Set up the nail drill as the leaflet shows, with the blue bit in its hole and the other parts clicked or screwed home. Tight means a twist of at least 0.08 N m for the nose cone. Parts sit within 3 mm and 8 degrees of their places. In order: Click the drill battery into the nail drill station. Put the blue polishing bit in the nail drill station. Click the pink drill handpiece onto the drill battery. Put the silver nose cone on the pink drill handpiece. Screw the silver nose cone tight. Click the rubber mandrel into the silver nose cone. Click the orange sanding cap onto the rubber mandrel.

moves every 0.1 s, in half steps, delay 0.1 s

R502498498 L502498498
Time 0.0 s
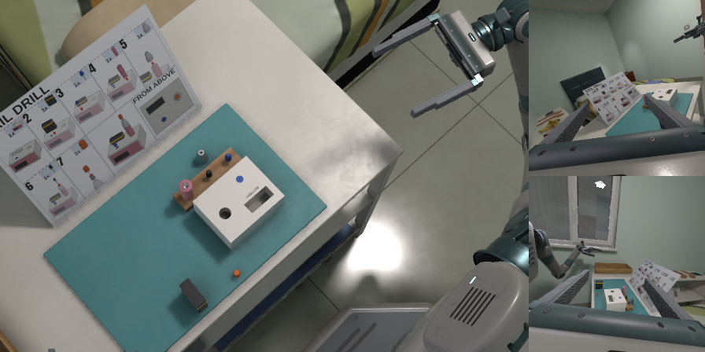C572 R564842409411507455455504589128e656906402 L431861292500507600598521499128e485920208

R502494498 L502494498
R502482498e500484500 L502482498e500484500
R500466498e498468500 L500466498e500468502
R500448498e498450502 L500448498e498450502
R502436498e499440506 L500436498e494442499
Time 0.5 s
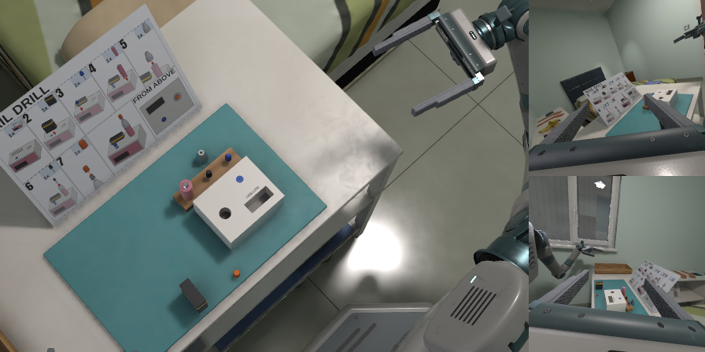C572 R564840409411507455455504589128e656904402 L431858292500507600598521499128e484918208

R502434498e499438506 L502434498e492440497
R502438498e499442504 L502438498e496442499
R500442498e500444502 L502442498e498444500
R500444498e500446500 L502442498e498444502
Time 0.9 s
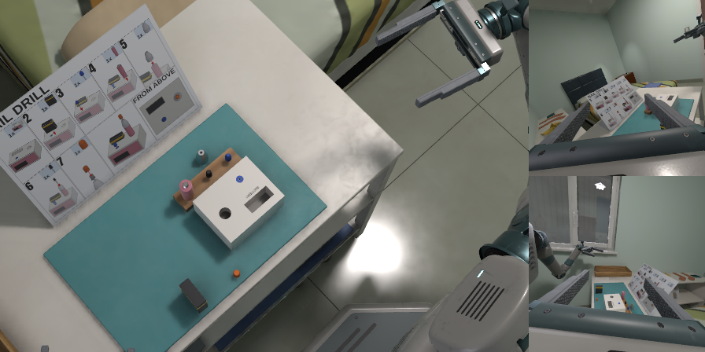C572 R564830409411507455455504589128e656894403 L431848291500507600598521499128e484908207

R502444498e500446500 L502444498e500446500
R502444498e498446500 L502444498e500446500
R502446498e498448498 L500448498e502448502
R502456498e499454492 L500456500e508452503
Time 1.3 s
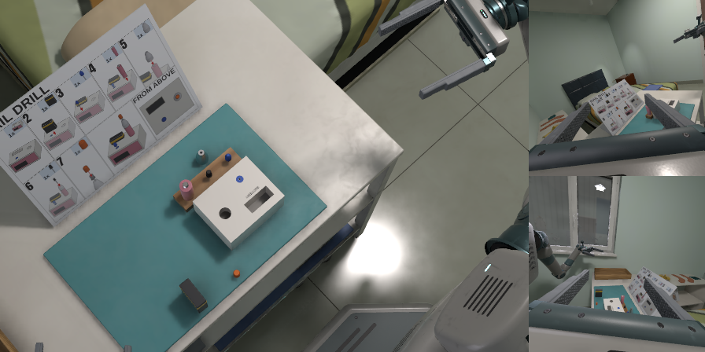C572 R564821409411507455455504589128e656885403 L431839291500507600598521499128e483899207

R502472498e499468492 L500470500e507466505
hold
R500494498 L502494498
hold
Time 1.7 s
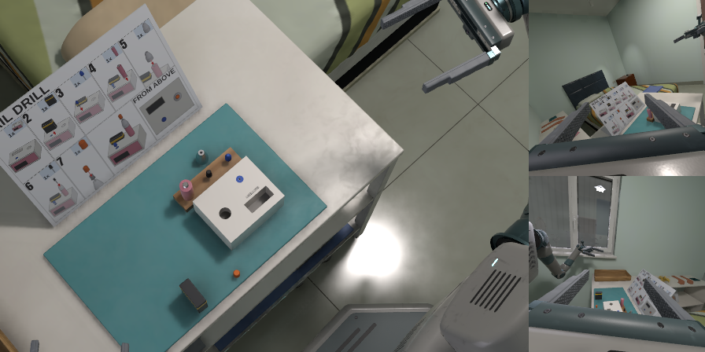C572 R564815409411507455455504589128e656879402 L431833292500507600598521499128e485892208

hold
hold
R484512482502498496460
R462530463507498491460
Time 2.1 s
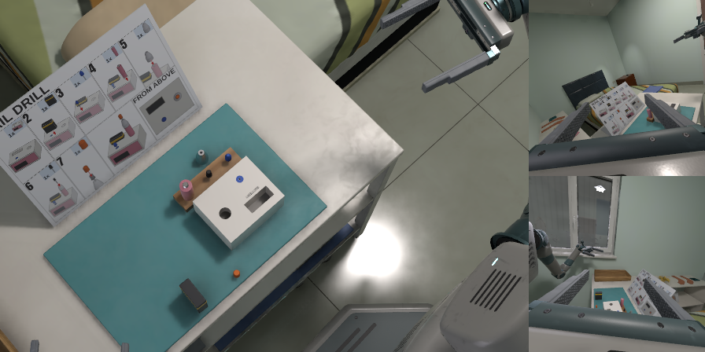C572 R563815409411507455455504589128e656879402 L431833292500507600598521499128e485892208

R439550444510496485460
R424560430512496483500
R415568422514496482500
R414570420515496480500
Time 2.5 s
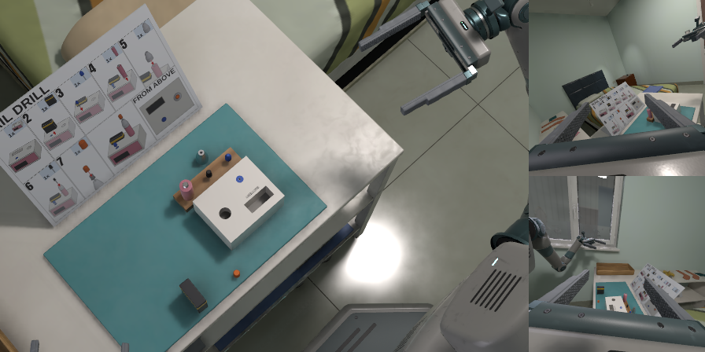C572 R553823400413517453453503588126e654879402 L431833292500507600598521499128e485892208

R414572420515496480473e454504516
R414572420515494480500e441504519
R412574420515494480500e429506517
R412574420515496478500e419506518
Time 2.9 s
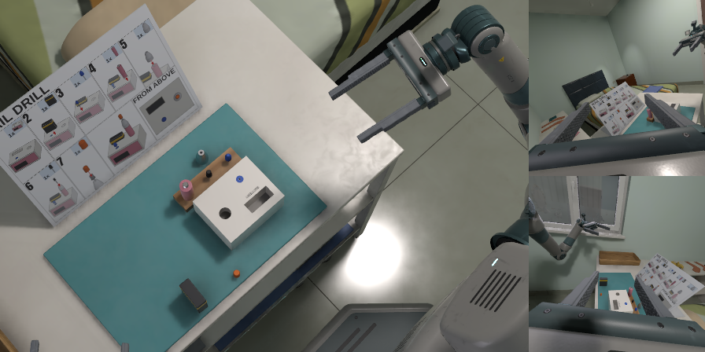C572 R538836387417531453451501587084e647880404 L431833292500507600598521499128e485892208

R414574420515496478500e407510514
R414572420515496480500
R416572420515494480500
R416574420515494480500
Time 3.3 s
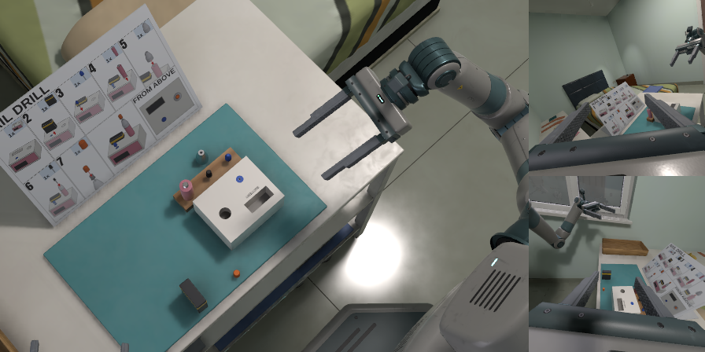C572 R524848374423544453448500586084e633882406 L431833292500507600598521499128e485892208

R416574420515496478500
R415574422515496478500
R415574422515496478500
R415576422515496480500e378514462
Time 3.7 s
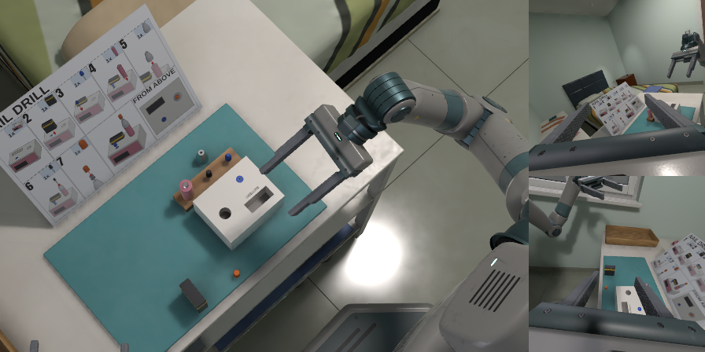C572 R509861360431557455445500584084e614884405 L431833291500507600598521499128e485892208

R415576422515496480500e381512456
R417576423515494480500e385506453
R417576425517494478500e387502451
R419576427517494478500
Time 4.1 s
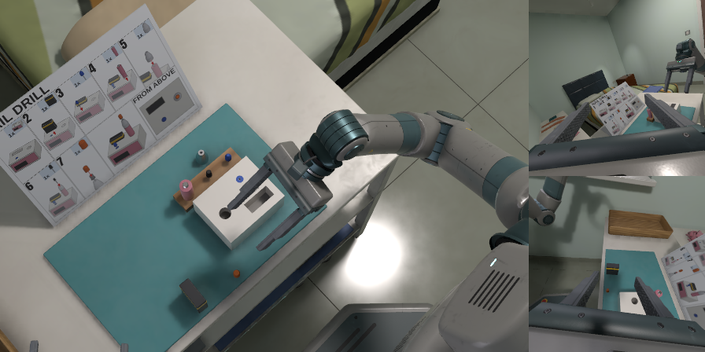C572 R495874348440568458443499582084e595886398 L431833291500507600598521499128e485892208

R419578425515496480500
R419578427515496480500
R421580427515496480500
R424580432515496480500
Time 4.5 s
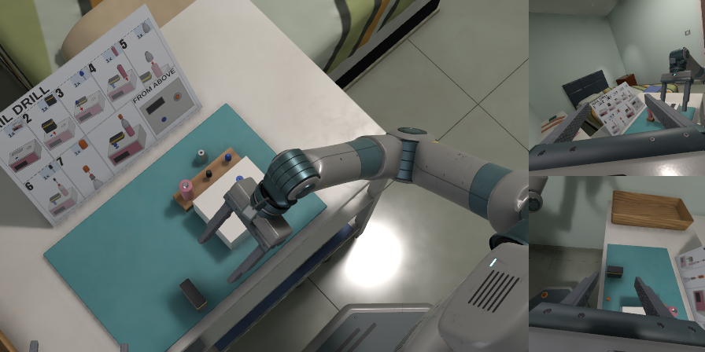C572 R481887335450578463440500580084e578886389 L431833291500507600598521499128e485892208

R435578441514496482500
R448570453512496485500e440494448
R468560470509498491500
R484548482505498495500
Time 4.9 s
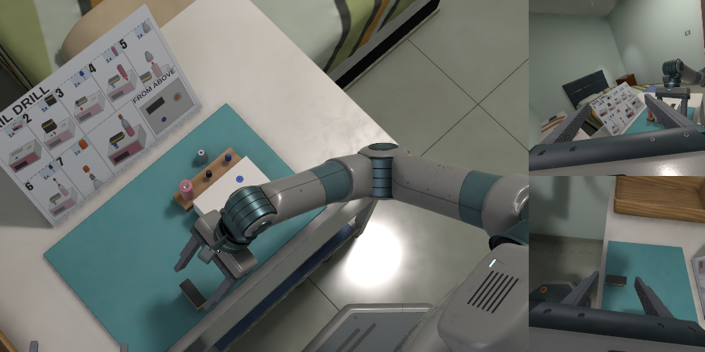C572 R470900326459586468438500579084e565883381 L431833291500507600598521499128e485892208

R497530494502500498500
hold
hold
R502500500
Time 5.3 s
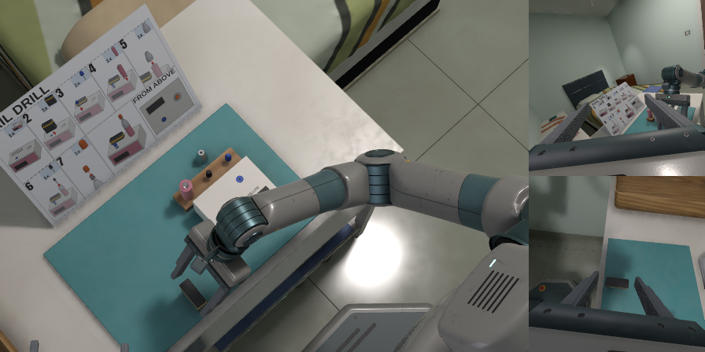C572 R469905324461587469438500578084e563885377 L431833291500507600598521499128e485892208

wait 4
R504496501
hold
R504496501
hold
hold
R502510502500498500500
R501524506
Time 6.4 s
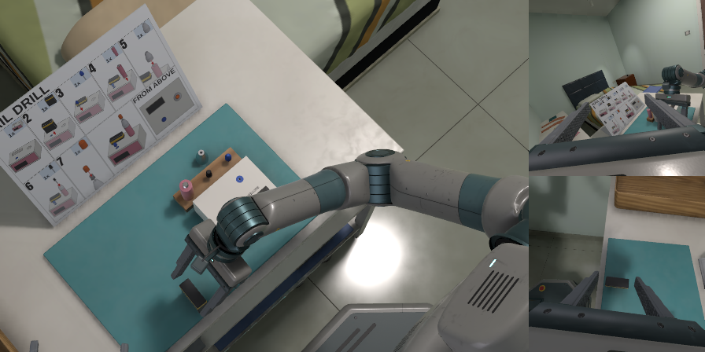C572 R469905324461587469438500578084e564885378 L431833291500507600598521499128e485892208

R501536506
R503538504500498500500
R504534502
R504528501
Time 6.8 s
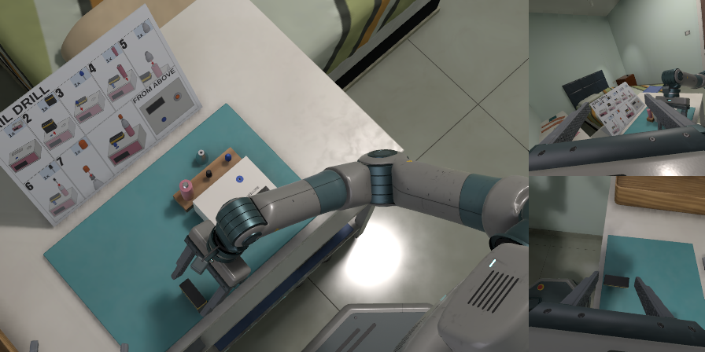C572 R469910325461587469437500578084e565886378 L431833291500507600598521499128e485892208

R502518500
hold
hold
hold
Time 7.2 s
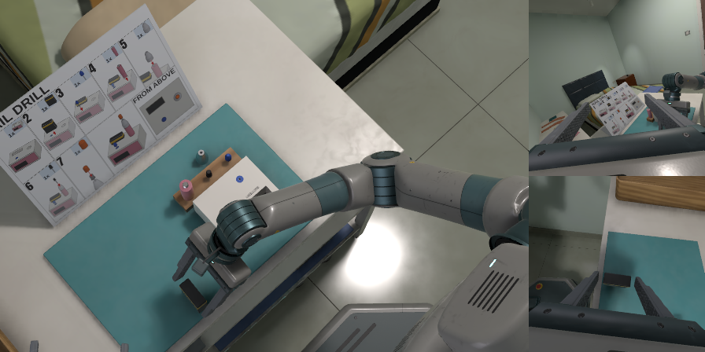C572 R469914325462587469437500577084e567887377 L431833291500507600598521499128e485892208

R502498500500500500460
R502498500500500500460
R502498500500500500460
R502496498500500500460
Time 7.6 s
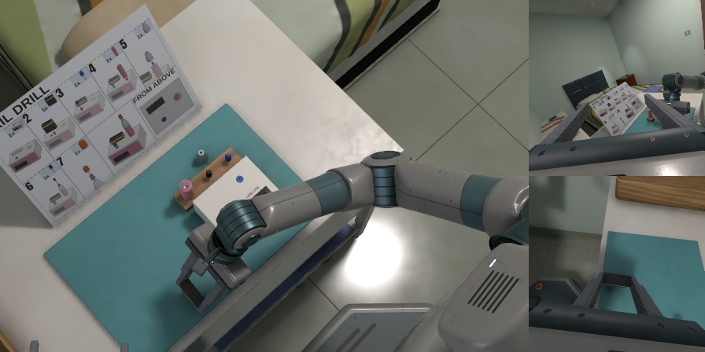C572 R469914325462587469437500577060e567887377 L431833291500507600598521499128e485892208

R502496498500500500490
R502496498500500500490
R502496500500500502490
hold
R504498501
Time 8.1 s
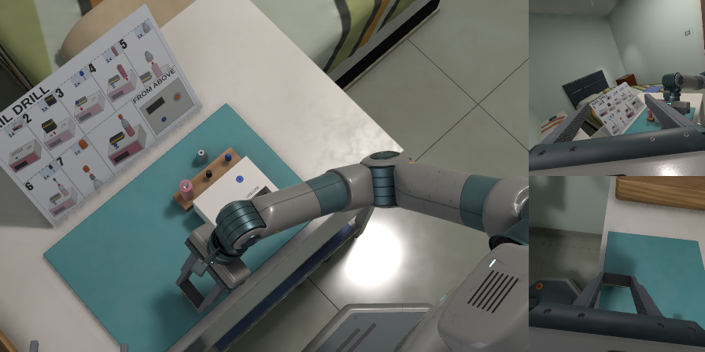C572 R469914325462587469437500577060e567887377 L431833291500507600598521499128e485892208

R504498501500500500500
hold
hold
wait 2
R502480502500510500500
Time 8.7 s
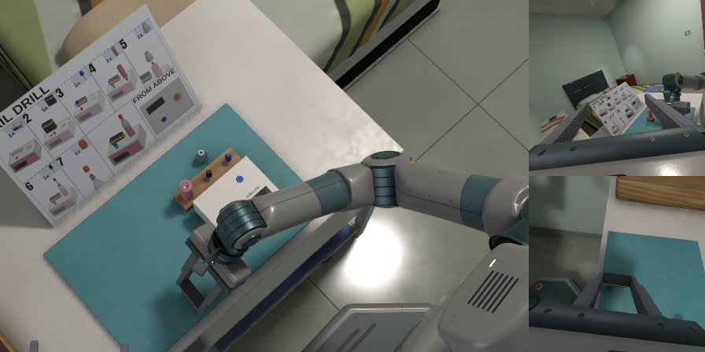C572 R469914325462587469437500577060e567887377 L431833291500507600598521499128e485892208

R503460506500520500500
R508442513500532500500e493500489
R513434524500540500500e495500491
R522436533500544500500e498490514
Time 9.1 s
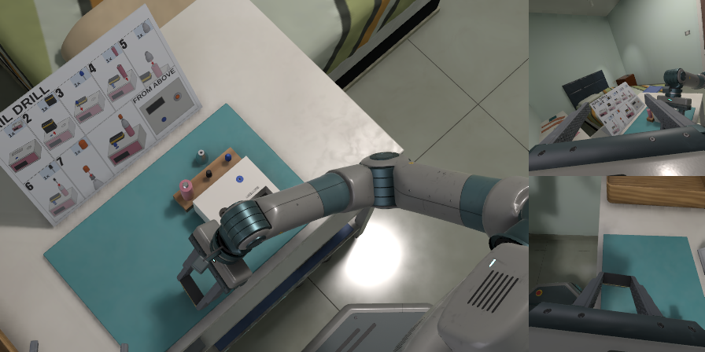C572 R469908327458587474447500585060e566887377 L431833291500507600598521499128e485892208

R527440542500548500500e498472544
R532446550500548500500e500460564
R535450555500548500500e503452573
R539456557500548500500e504448575
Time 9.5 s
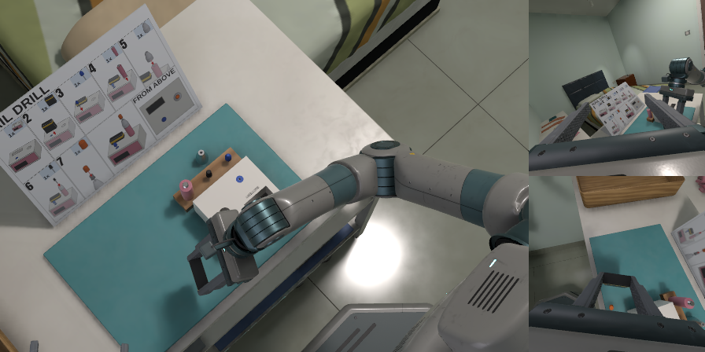C572 R473898334452587486471500596060e566884382 L431833291500507600598521499128e485892208

R543460560500548500500e504442575
R545466560500548500500e507440573
R546470562500548500500e507438569
R546474564498548500500e507436568
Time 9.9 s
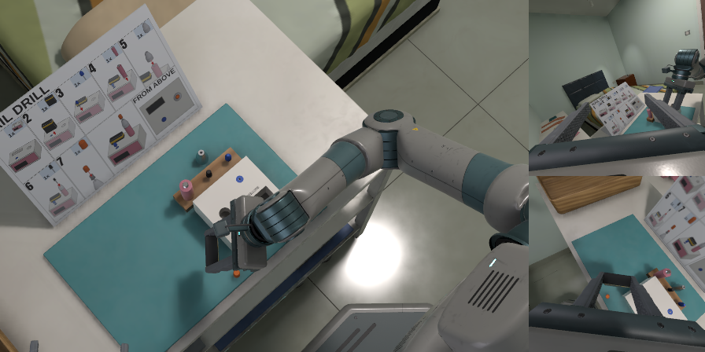C572 R480892344450587500499500600060e567875394 L431833291500507600598521499128e485892208

R548478565498548500500e508434564
R548480567500548500500e508432562
R550484567500548500500e509430558
R550486567500548500500e509430554
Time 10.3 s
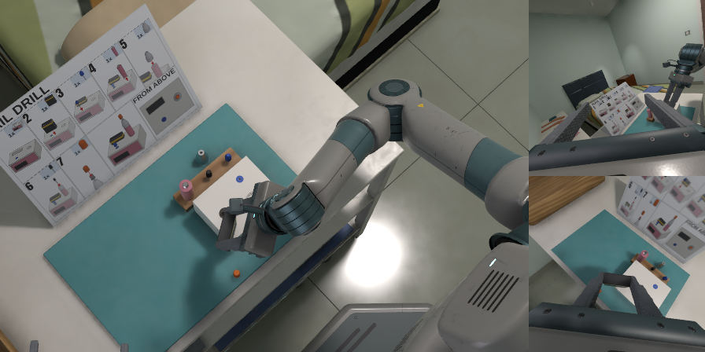C572 R487889355452587513526500596060e569864405 L431833291500507600598521499128e485892208

R552490567500550498500e508430549
R552494567500550498500e510432546
R552500565500550500500e513434542
R552510563500548500500e515446536
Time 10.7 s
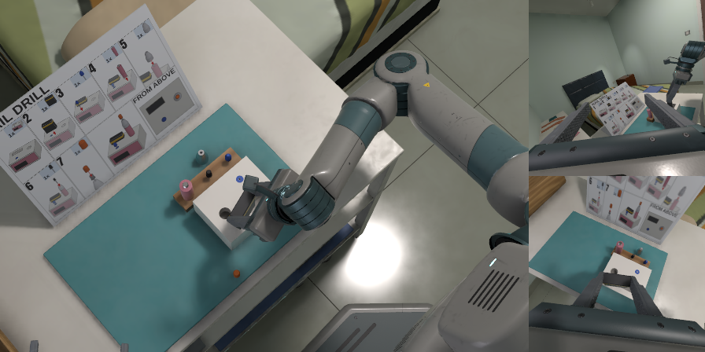C572 R495888366458587526553500585060e570853414 L431833291500507600598521499128e485892208

R549518557500546500500e516458530
R535528543500536500500e510468519
R521530525500524500500e500472512
R511524509e497482506
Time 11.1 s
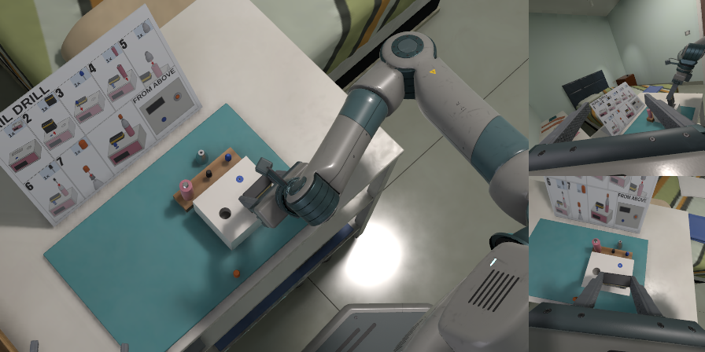C572 R502892375465587535572500570060e573845419 L431833291500507600598521499128e485892208

R506512503500506500500
hold
hold
hold
hold
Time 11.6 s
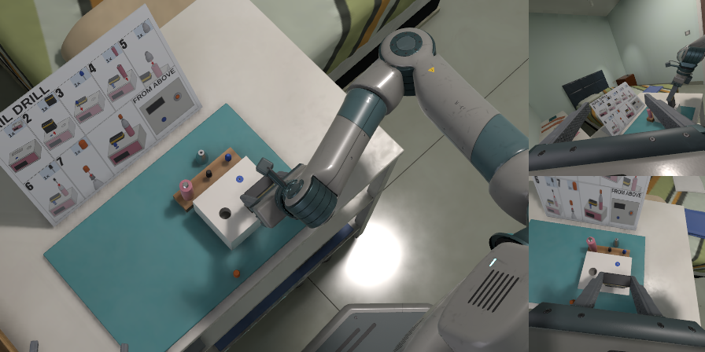C572 R502894375467587537574500567060e573843420 L431833291500507600598521499128e485892208

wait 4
R502500500e498492502
R502504498e497484506
R502506498500498500500e495478505
R502508498e495478505
R504508501e495478505
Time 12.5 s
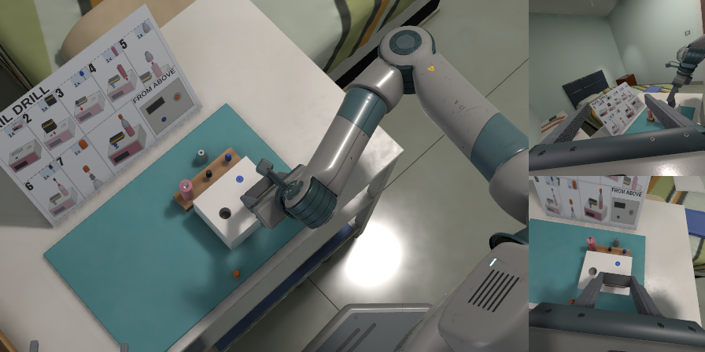C572 R502895375467587537574500567060e572842420 L431833291500507600598521499128e485892208

R504508501e495478505
R502506500e493476505
R502504500e494478503
Re494484501
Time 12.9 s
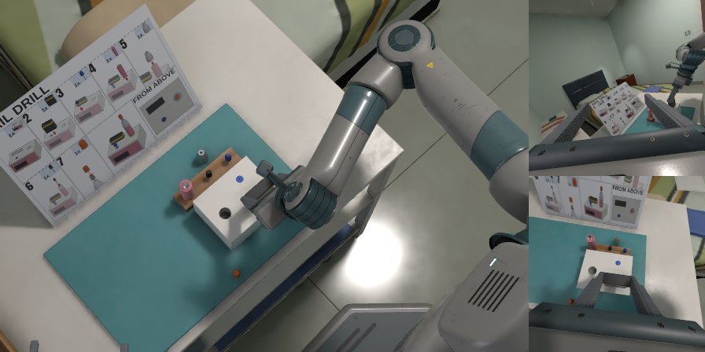C572 R502897375467587537574500568060e571838421 L431833291500507600598521499128e485892208

R502500500
hold
hold
hold
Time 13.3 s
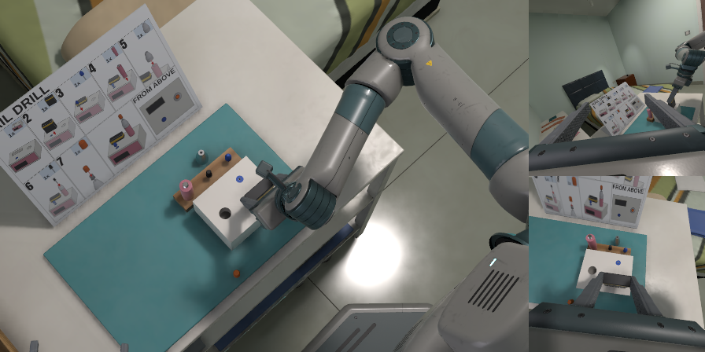C572 R502898375467587536574500568060e571836421 L431833291500507600598521499128e485892208

R504510501
R504524501
R504534501
R502536498
R502536498
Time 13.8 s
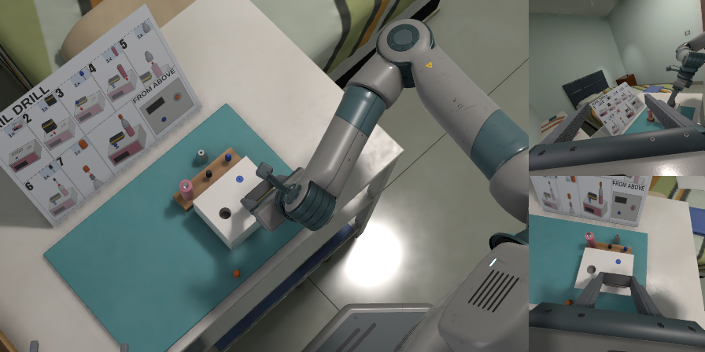C572 R502901375467587536574500568060e571838421 L431833291500507600598521499128e485892208

R502540500
R502536500
R502536502
R502526502
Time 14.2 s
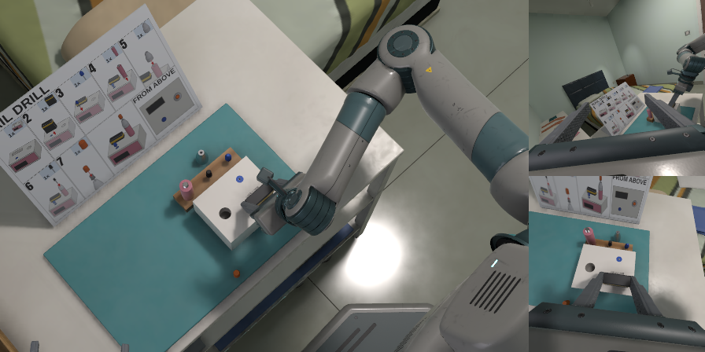C572 R502906375466587537574500568060e572842420 L431833291500507600598521499128e485892208

R502520502
R500518502
hold
R502510502e498498500
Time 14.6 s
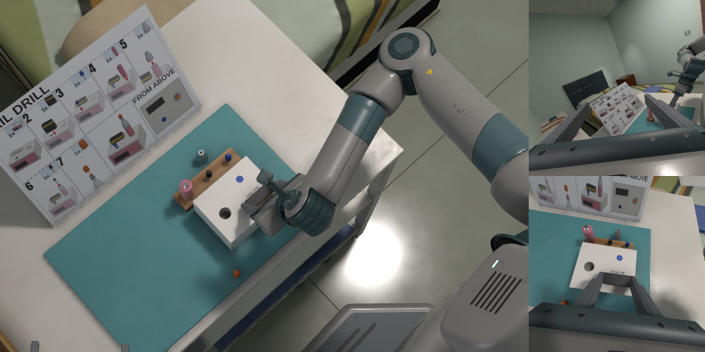C572 R502908375466587537574500568060e573843420 L431833291500507600598521499128e485892208

R502502500
R504500501
hold
hold
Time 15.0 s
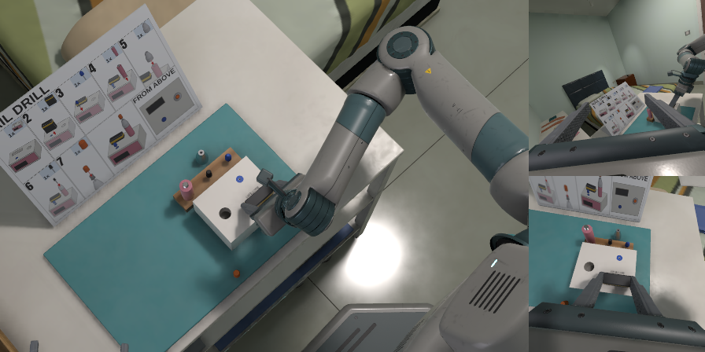C572 R502908375466587537574500568060e572842420 L431833291500507600598521499128e485893208

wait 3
R502498500
R502494500
hold
hold
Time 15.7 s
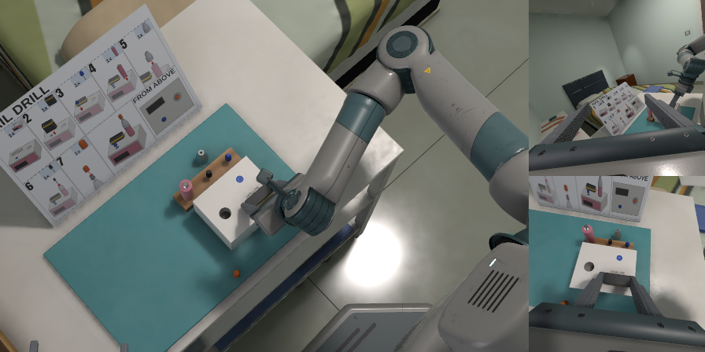C572 R502908375466587537574500568060e572842420 L431833291500507600598521499128e485892208

hold
R502496500
R502498500
hold
R502500500500500500514
hold
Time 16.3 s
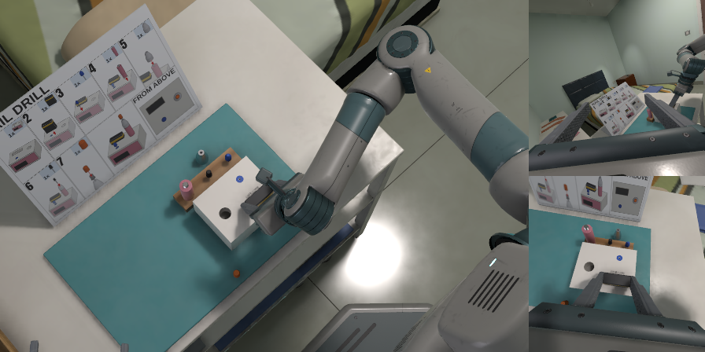C572 R502908375467587536574500568060e572842420 L431833291500507600598521499128e485892208

hold
hold
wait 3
R504472499
R501446504
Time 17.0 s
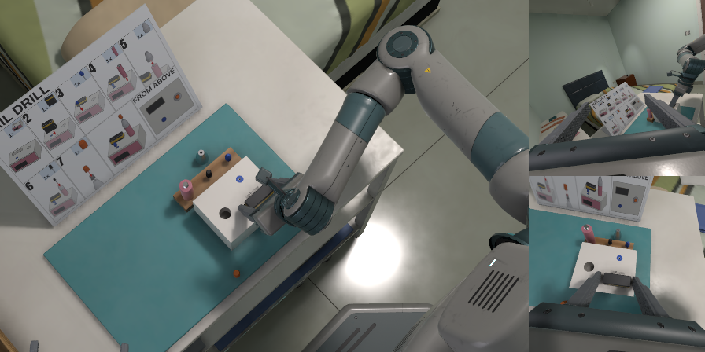C572 R502908375467587536574500568074e572842420 L431833291500507600598521499128e485892208

R486432526497498496500
R467438552491496491500
R452462578486494486500e521442527
R442488591484494486500e521454523
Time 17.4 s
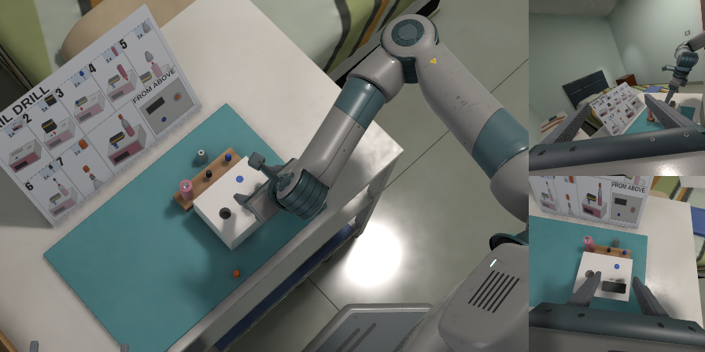C572 R499898380469589534573499569074e573836423 L431833291500507600598521499128e485892208

R439514597484494486500
R442532591483494488500
R452544574485492488500
R467552556489494491463
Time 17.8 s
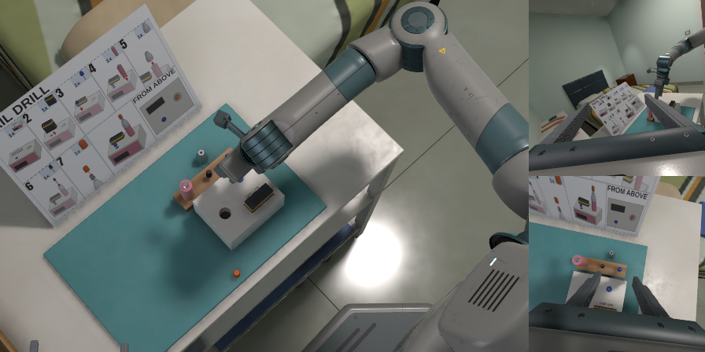C572 R489901396477594524570499571074e575830425 L431833291500507600598521499128e485892208

R482550532493496495500
R494544515
R499528504
hold
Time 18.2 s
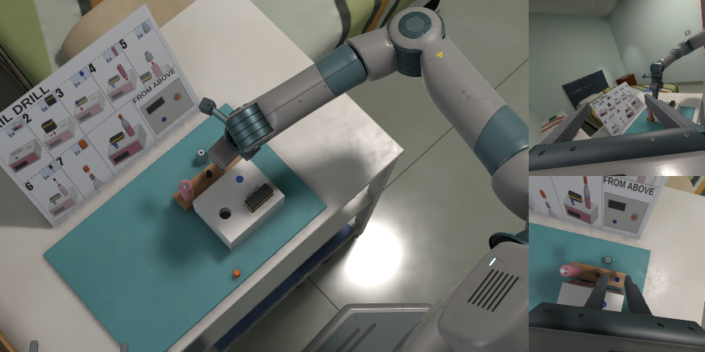C572 R485909401480596519569500573037e575833424 L431833291500507600598521499128e485892208

hold
hold
hold
hold
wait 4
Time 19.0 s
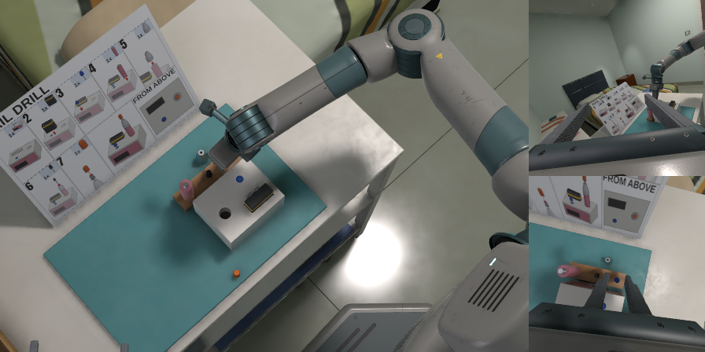C572 R485910401479596519569500573037e575834424 L431833291500507600598521499128e485892208

R502514502
R499528504
R500540502
R502540502
R502536500
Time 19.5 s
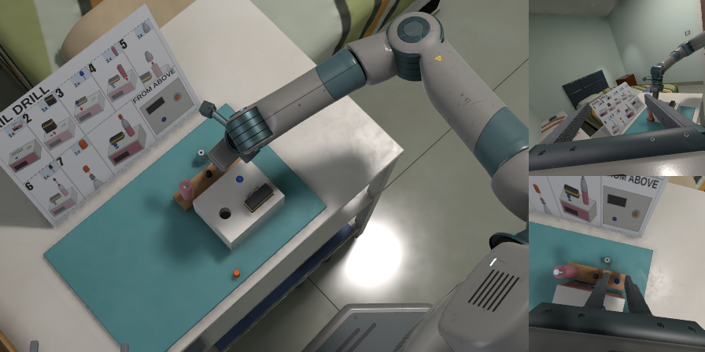C572 R485914401480596519569500573037e575836423 L431833291500507600598521499128e485892208

R502528500
R502518498
hold
hold
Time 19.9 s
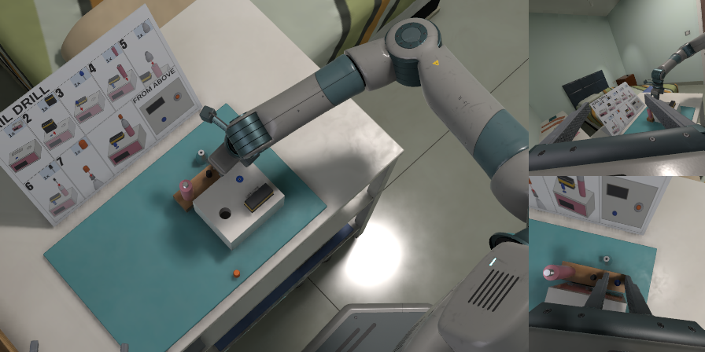C572 R485919401480596519569500573037e575839422 L431833291500507600598521499128e485892208

hold
R502498500500500500463
hold
hold
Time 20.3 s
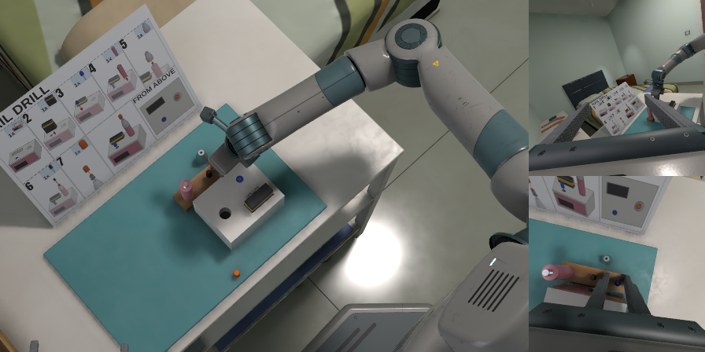C572 R485920401479596519569500573019e575840422 L431833291500507600598521499128e485892208

hold
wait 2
R502484500
R502466500500498500500e497474508
R502442498500490500500
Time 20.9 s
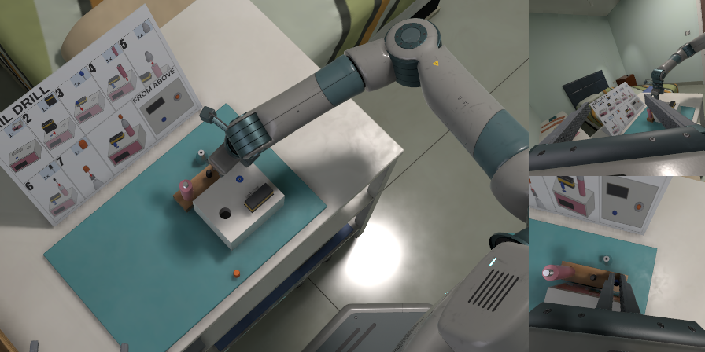C572 R484919402480596519569500573013e575839422 L431833291500507600598521499128e485892208

R505422495500480500500
R508408483500470502500
R514402468500464502500
R523412447500460502500
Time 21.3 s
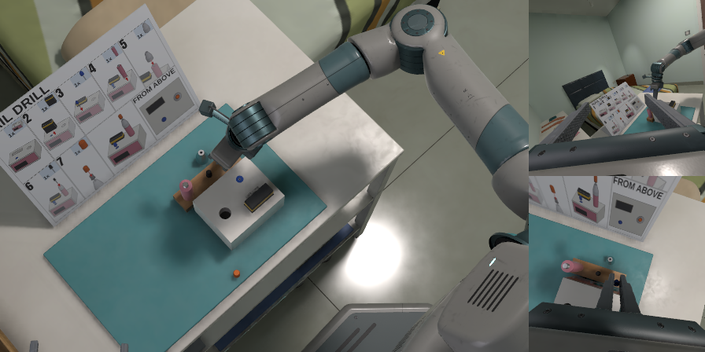C572 R485906400477596517559500580013e576832425 L431833291500507600598521499128e485892208

R531434431502460502500
R531472431500462500500
R528504443500468500500
R519526464500478500500
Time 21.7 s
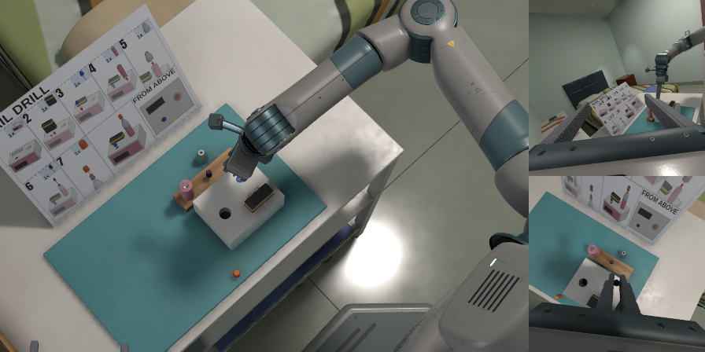C572 R489897390472595512540500592013e578826428 L431833291500507600598521499128e485892208

R511532481
R505524493500494500500
hold
hold
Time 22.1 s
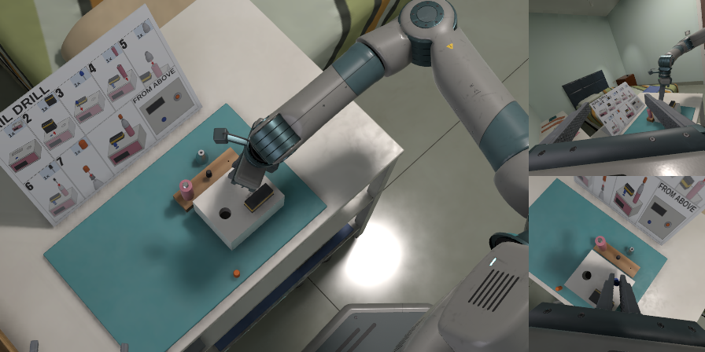C572 R491901386472595510533500594013e579829428 L431833291500507600598521499128e485892208

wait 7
R504502501498500500500
R504504501
R504508501
R502508500
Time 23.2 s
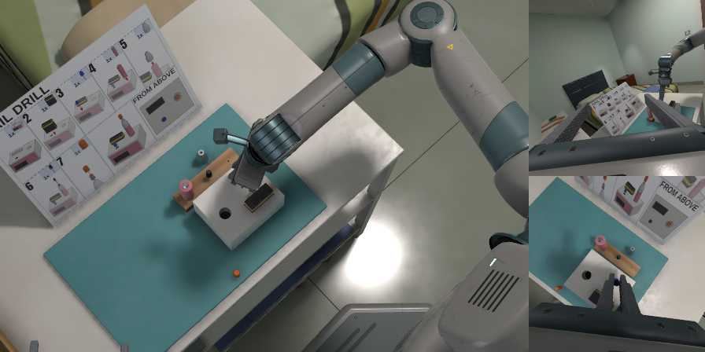C572 R491902386472596509533500594013e580829428 L431833291500507600598521499128e485892208

R502508500
R502508498
R502508498
R502508500
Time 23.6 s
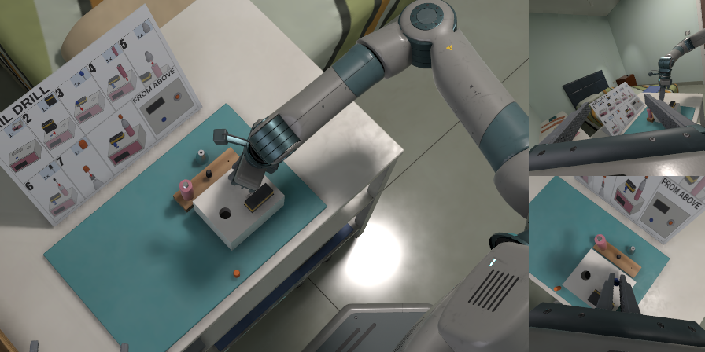C572 R491904386472596509533501594013e580830427 L431833291500507600598521499128e485892208

Re496496499
hold
hold
hold
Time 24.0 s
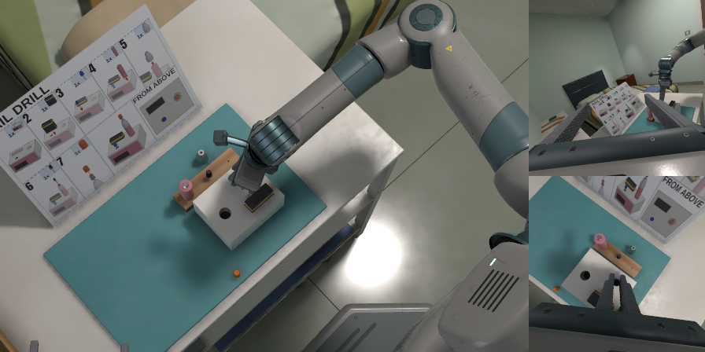C572 R491905386472596509533501594013e579830427 L431833291500507600598521499128e485892208

hold
R504506501
R504512499
R504516499
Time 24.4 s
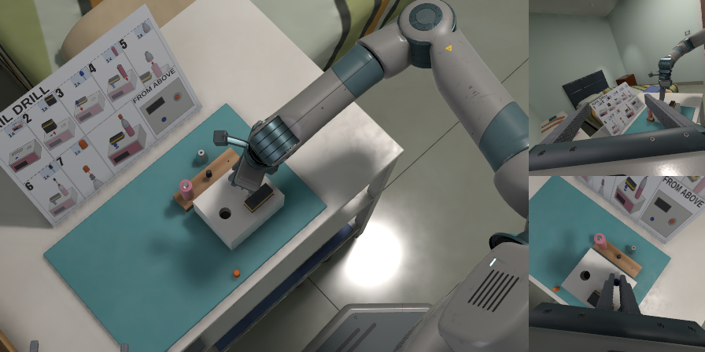C572 R491906386472596509533501594013e579830427 L431833291500507600598521499128e485892208

R502512500
R502508500
hold
hold
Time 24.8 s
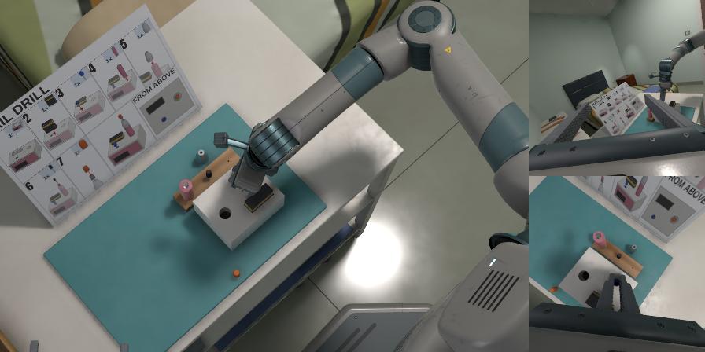C572 R491908386472596509533501594013e579832427 L431833291500507600598521499128e485892208

hold
R502500498500500500514
hold
hold
hold
